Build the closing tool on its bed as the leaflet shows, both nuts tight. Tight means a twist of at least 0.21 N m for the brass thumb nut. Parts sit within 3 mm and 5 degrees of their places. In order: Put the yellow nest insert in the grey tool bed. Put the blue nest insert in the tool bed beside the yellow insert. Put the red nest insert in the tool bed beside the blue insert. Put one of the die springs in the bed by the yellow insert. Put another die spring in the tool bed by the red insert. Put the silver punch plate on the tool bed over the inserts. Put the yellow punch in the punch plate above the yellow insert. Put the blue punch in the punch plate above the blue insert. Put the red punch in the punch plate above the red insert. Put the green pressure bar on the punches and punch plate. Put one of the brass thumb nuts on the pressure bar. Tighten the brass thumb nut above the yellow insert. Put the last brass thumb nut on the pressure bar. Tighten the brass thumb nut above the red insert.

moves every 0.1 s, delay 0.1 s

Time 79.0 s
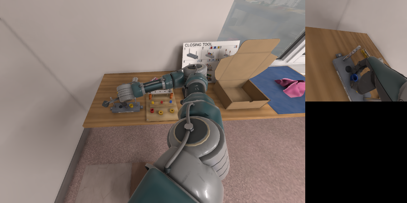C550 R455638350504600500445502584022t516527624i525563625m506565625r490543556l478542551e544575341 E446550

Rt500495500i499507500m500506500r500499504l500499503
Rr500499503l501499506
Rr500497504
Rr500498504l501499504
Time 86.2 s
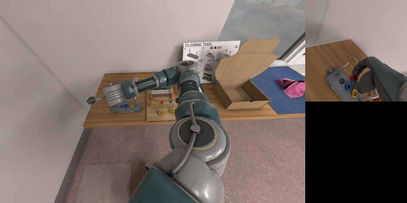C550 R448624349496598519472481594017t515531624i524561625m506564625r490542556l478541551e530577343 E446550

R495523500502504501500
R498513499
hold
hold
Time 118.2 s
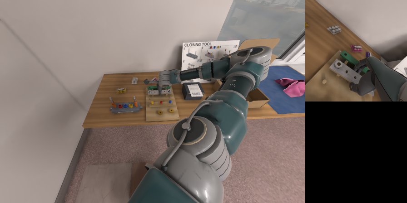C550 R512639382501600499494501600031t515524624i524570625m507570625r490540564l479539557e575551323 E446550

R496485498t502522494i499489498m499488497r500500497l501501498
R489474495l500501498
R479467489r500500497l500500498
R468467484i498489497m500489496l500500498
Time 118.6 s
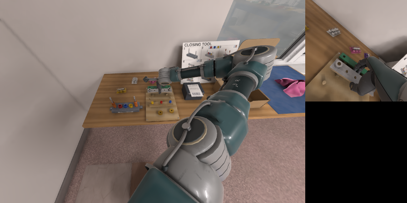C550 R510631381500600499494501600031t515524624i524569625m506569626r490540561l479540554e576550322 E446550

R461471480r500501497l500501498
R457477478
R455481477
R455484477t501523493r499501499l500501499
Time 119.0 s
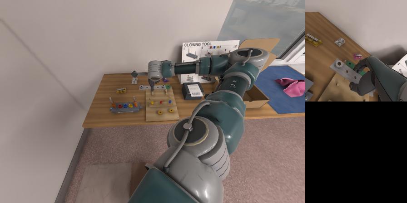C550 R497619374500600499494501600030t515524624i523569625m506569626r490541558l479541552e572554326 E446550

R455486477
R454488476
R454490476r500501499l500500499
R454492477e475508512
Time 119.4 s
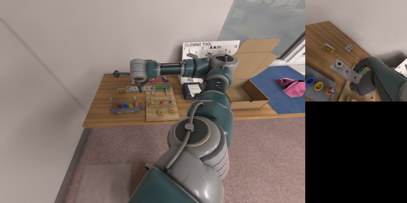C550 R477612363501600499494501600030t515524624i523569625m506569626r490542557l478542551e554566338 E446550

R454494477
R458497478
R464502481
R475505487
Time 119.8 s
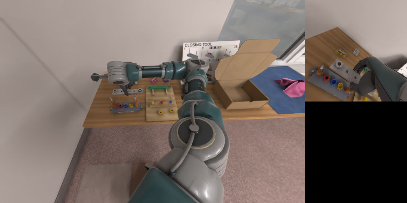C550 R460609353501600499494501600030t515524624i523569625m506569626r490542556l478542551e536572343 E446550

R487507493
R495507497
hold
R497502500
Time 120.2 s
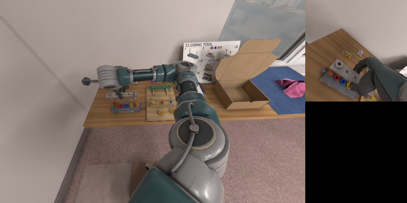C550 R456612350501600499494501600030t515524624i523569625m506569626r490542556l478542551e532574344 E446550

hold
hold
R498501500
hold
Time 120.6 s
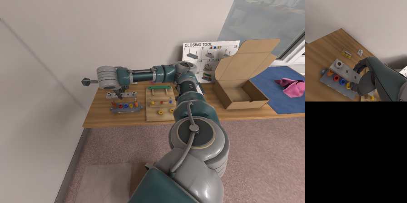C550 R455612351501600499494501600030t515524624i523569625m506569626r490542556l478542551e532574344 E446550

hold
hold
hold
hold
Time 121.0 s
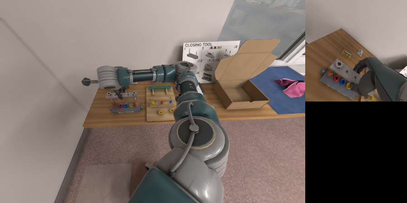C550 R455612351501600499494501600030t515524624i523569625m506569626r490542556l478542551e532574344 E446550

R499501500
hold
hold
hold
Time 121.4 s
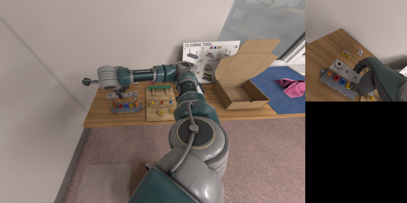C550 R456612351501600499494501600030t515524624i523569625m506569626r490542556l478542551e533574344 E446550

R497506500500500499500
R497511500500499498500
R498513500
R498512500500500499500
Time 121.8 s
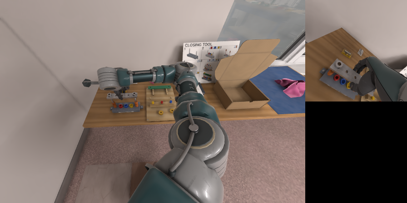C550 R456614351502600499493501600030t515524624i523569625m506569626r490542556l478542551e532575344 E446550

R498514500
R498518500
R498520500
R498520500
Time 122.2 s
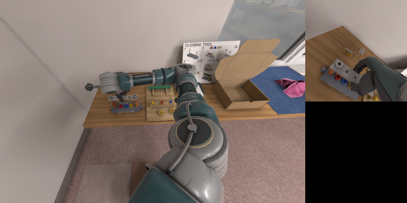C550 R456620351503600499494501600030t515524624i523570625m506569626r490542556l478542551e533577343 E446550

R498516500t501522494i500489497m499488495r500501500
R498511499
R498506499
hold
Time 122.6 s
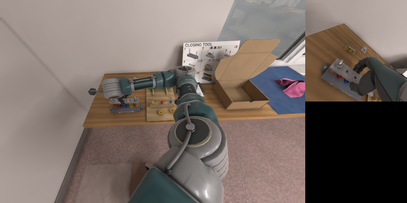C550 R455626351502600499494501600030t515524624i524569625m506569625r490543556l478542551e533579343 E446550

hold
hold
Rt500511498i499495499m500494498
Rt500499500i500499500m500499500
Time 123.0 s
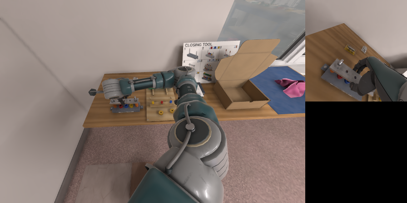C550 R455626351503600499494501600030t515524624i524569625m506569625r490543556l478542551e533579343 E446550

Ri500501500m500501500
Rt500499500i500502500m500501500
Rt500499500i500502500m500502500
Rt500498500i500502500m500502500
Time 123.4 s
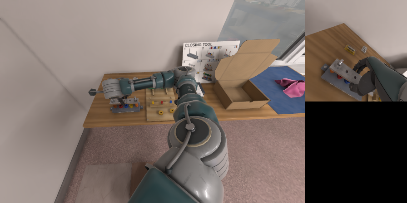C550 R455626351503600499494501600035t515522624i524572625m506571626r490543556l478542551e533579343 E446550

Rt500495500i500505500m500506500r500498503l500499503
Rm500505500r500499503
Rr500498507l501498506
Rr500499505l501499503
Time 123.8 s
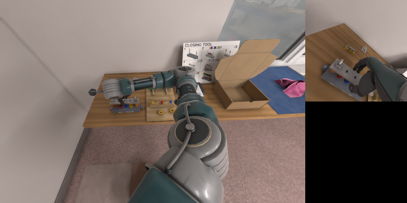C550 R455626351503600499494501600044t515517624i524576625m506577626r490542559l478541553e533579343 E446550

R499497500r500500504
R499487500r500500502l500500502
R506480501500499500500r500500502
R517480501
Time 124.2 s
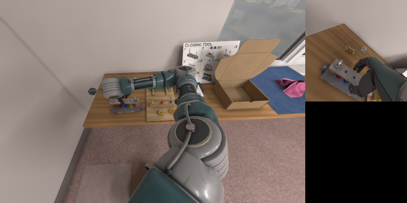C550 R456622351503600499493501600045t515517624i524577625m506577626r490541564l478539557e534577343 E446550

R531485501500498500500r500499501l500500502
R541491502500498500500r500499501
R547498503500498500500l501500501
R548502503500498501500
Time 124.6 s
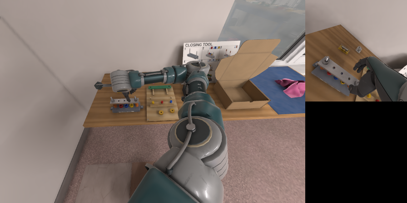C550 R471616352502600500491500600045t515517624i524577625m506577626r490540566l478539559e553568339 E446550

R547506502499497500500
R546510502499497500500
R540513502500498500500e554455455
R532514502500498500500e543464458
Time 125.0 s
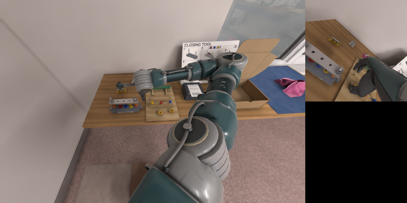C550 R491619353501600500487500599045t515517624i524577625m506577626r490540566l479539559e572554326 E446550

R520515501e531473467
R509514500
R501510500
R498506501
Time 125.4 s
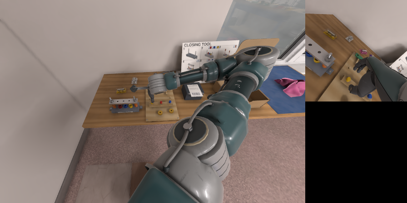C550 R499624354500600500486500599045t515517624i524577625m506577626r490540566l479539559e576550322 E446550

hold
hold
hold
hold
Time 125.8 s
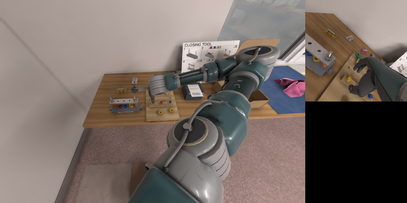C550 R499624354501600500486500599045t515517624i524577625m506577626r490540566l479539559e577550322 E446550

hold
hold
hold
R496508499t500506500i499494500m500494500
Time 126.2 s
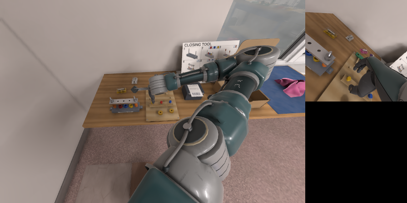C550 R499624354500600500486500599045t515517624i524577625m506577626r490540566l479539559e577550322 E446550

R496515499t500511500i499489500m500489500
R497520500t500506499i499497500m500497499
R497520500t500501500i500499500m500498500
R497518500t500503500i500497500m500496500
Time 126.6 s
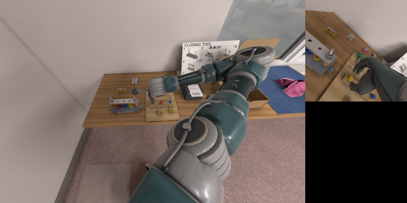C550 R499630354501600500486501599031t515525624i523570626m506570625r490540566l479539559e575552324 E446550

R497514499t501505499i500495499m500496499
R497509499t501514496i499491498m500492497r500500497l500500498
Rt500499500i501500500m501500500r500501500l500499500
Rt500504500i500498500m500497500r500500499l500500499
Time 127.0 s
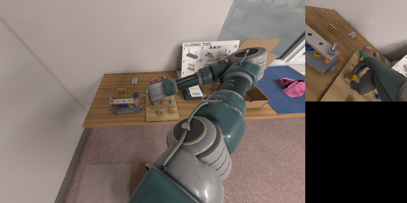C550 R499634354500600500486500599016t516533622i523564624m506564624r490540565l479539558e574553325 E446550

Rt499495502i501502501m500502501r500500502l500500501
Rt500503500i500498500m500498500r500500501
Rt500497501i500501501m500502501l500500501
hold
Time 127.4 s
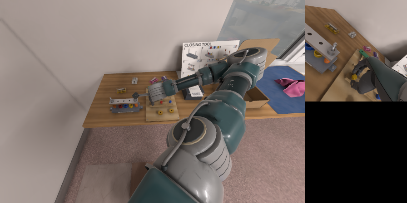C550 R499634354500600500486500599018t515531624i524564625m506564625r490540566l479539559e574553325 E446550

hold
Rt500502500i500496500m500497500
Rt500505500i500493500m500495500
Rm500495500
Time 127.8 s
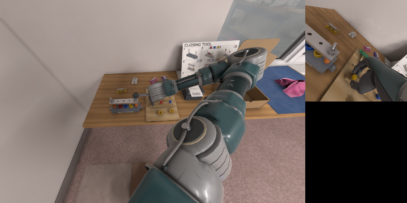C550 R499634354500600500486500599019t515530624i524563626m506564625r490540566l479539559e574553325 E446550

Rt500504500i500493499m500495500
Rt500504500i500493499m500495500
Rt499500500i500497500m500499500
Rt500505498i499498499m500498498r500500499
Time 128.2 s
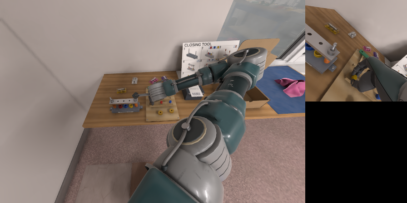C550 R499634354500600500486500599009t515533625i524556626m506559626r490540566l479539559e574553325 E446550

Rt501511496i499497498m500496497r500500497l500500497
R498501499t502515495i499495497m500494497l501500497
R498491499t501513496i499494498r500500497
R497479500500499500500m499493497r500500497l501501498
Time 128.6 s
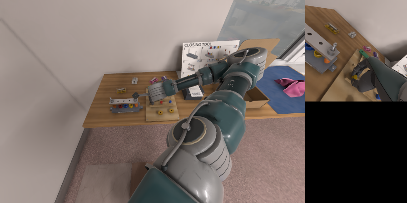C550 R499634354501600499486501599007t515535624i524556625m506560625r490540563l479539557e575552324 E446550

R495468500500497500500l501501498
R493461499500495499500r500500497l500500498
R484458498500491499500r500500497l500500498
R475459498499487499500
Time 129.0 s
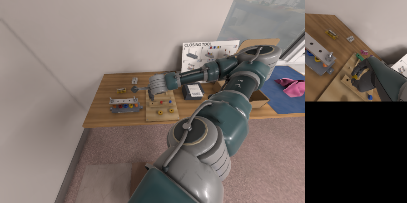C550 R498619354501600500481500598007t515536624i524556625m505560625r490540560l479540554e578548321 E446550

R464464497499485500500t502512496r500501498l500501498
R457471496500485500500
R452479496500486499500
R450487496499486499500r499501498l500501499
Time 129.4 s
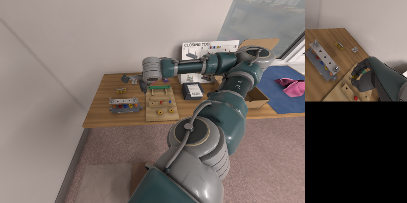C550 R484604353501600500461500592007t515536624i524556625m505560625r491541558l479541552e569555329 E446550

R452498496499486499500
R458509496500487500500
R470520497500489500500i498494498r500502499
R482526499500492500500
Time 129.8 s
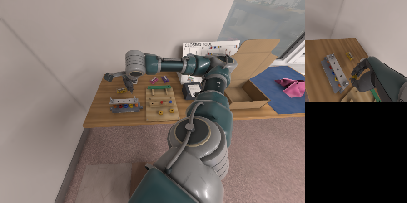C550 R467603351501600500444501583007t515536624i524556625m505560625r490542556l478542551e558564336 E446550

R492522499500494500500
R497515499
R498508500
hold
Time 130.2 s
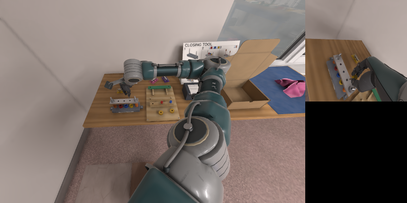C550 R464611351501600500438501578007t515536624i523556625m505559625r490543556l478542551e558565336 E446550

hold
hold
R496502499
hold
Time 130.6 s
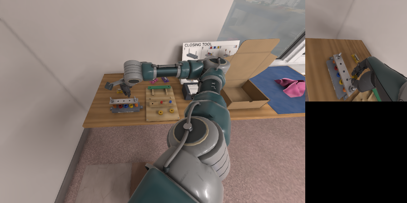C550 R464611351501600500438501579007t515536624i523556625m505559625r490543556l478542551e557566337 E446550

hold
hold
R497508499
R496515498500499499500
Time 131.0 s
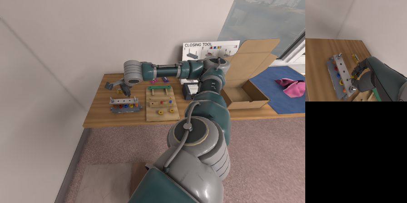C550 R464611351501600500438501579007t515536624i523556625m505559625r490543556l478542551e557566337 E446550

R496516498
R496512499
R497510499
R498508499
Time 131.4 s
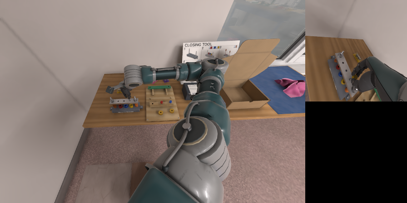C550 R464616350502600500438501578007t515536624i523556625m505559625r490543556l478542551e557567337 E446550

R498505499t501511497
hold
R497502500
hold
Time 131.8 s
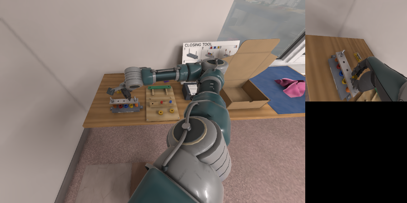C550 R464618350502600500438501578007t515535624i523556625m505559625r490543556l478542551e557567337 E446550

hold
hold
hold
R498509499502500502500
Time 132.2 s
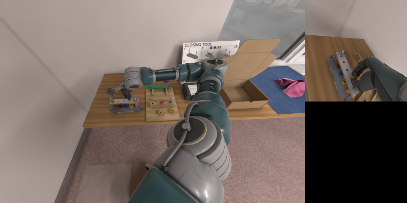C550 R464618350502600500438501578007t515536624i523556625m505559625r490543556l478542551e557567337 E446550

R499515499503500504500
R499515499502500503500
R498511500
hold
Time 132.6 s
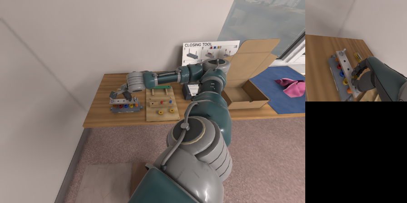C550 R464622350498600503438496578007t515535624i523555625m505559625r490543556l478542551e558567336 E446550

R497504499
hold
hold
Rt500509497i499496498m500495498
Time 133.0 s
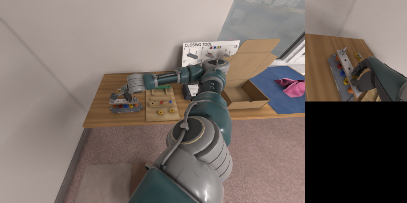C550 R464623350498600503438496578007t515535624i523555625m505559625r490543556l478542551e558567336 E446550

Rt500503499i500499499m500498499
Rt500499500i500501500m500501500
Rt500499500i500501500m500501500
Rt500498500i500502500m500502500
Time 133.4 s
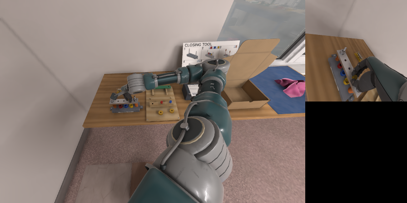C550 R464623350498600503438496578009t515534624i523557625m505561625r490543556l478542551e558567336 E446550

Rt500498500i500503500m500502500
Rt501494500i500507500m500506500r500499501l500499501
Ri500508500r500499502l500498504
Rt500496500m501503500r500498506l500499503
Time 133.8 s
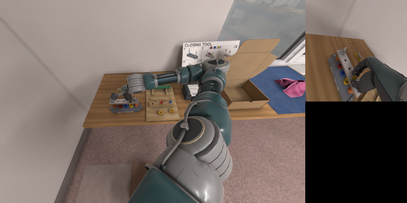C550 R464623350498600503438496578018t515530624i523562625m505565625r490543556l478541552e558567336 E446550

Rt500498500r500499504l501498503
R498500500r500499507l501499504
R498490500500501500500i500501500r500499505l501499504
R500478500500503500500r500499503l500501503
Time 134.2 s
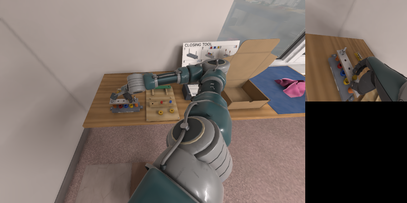C550 R464622350498600503438496578024t515527624i523566625m506567625r490541563l479539557e559566336 E446550

R508470500499506499500r500500502l500500502
R518468500499509499500r500500501
R531475501499510499500
R542485502499511499500e552457461
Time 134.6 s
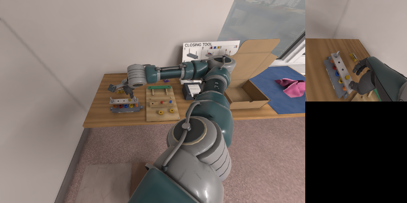C550 R470609351498600503446497584025t515527624i523567625m506567625r490540566l479539560e565559332 E446550

R548495503499512499500
R550503503499512499500
R549510503499512499500
R547513503499512499500
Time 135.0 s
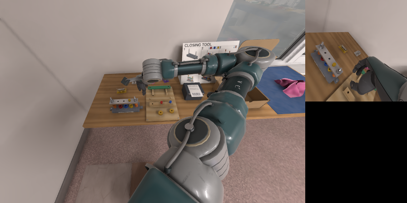C550 R491607353498600502462498592025t515527624i523567625m506567625r490540566l479539560e580546318 E446550

R546516503498512498500
R546519503498512498500
R545521503499511499500
R543523502499511499500e520484456
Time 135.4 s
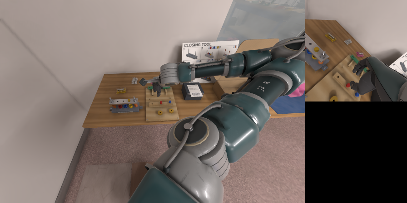C550 R512614354500600500479500598025t515527624i523567625m506567625r490540566l479539560e588537303 E446550

R537523502499510499500
R528522502499509499500
R516518501
R505514500499503499500
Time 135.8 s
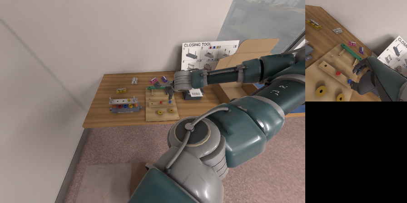C550 R527622355500600500492500600025t515527624i523567625m506567625r490540566l479539560e591536296 E446550

R498509500
hold
hold
hold
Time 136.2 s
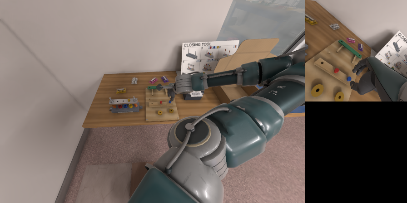C550 R528625355500600499494501600025t515527624i523567625m506567625r490540566l479539560e591537297 E446550

hold
hold
hold
R497510500500500499500t500501500i500499500m500499500
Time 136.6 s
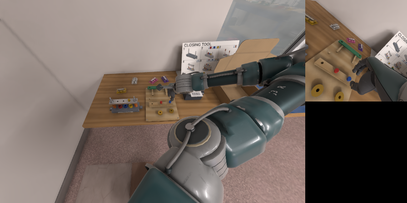C550 R528624355500600499494501600025t515527624i523567625m506567625r490540566l479539560e591537297 E446550

R497519500t500504499m500498499r500500499
R496523500t500501500m500499500r499500500
R496521499t500503500i500499500m500498500r500500499
R497516499t501507498i500497499m500496499r500501498l501501498
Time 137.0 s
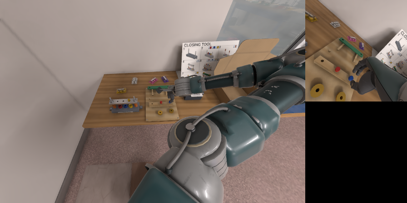C550 R528631356501600500494501600022t515529624i523566625m506565625r490540566l479539560e590540301 E446550

R498511499t500499500i500500501m500501500r500500501l501500500
R497507499i500501501r500500501
Rl500500501
hold
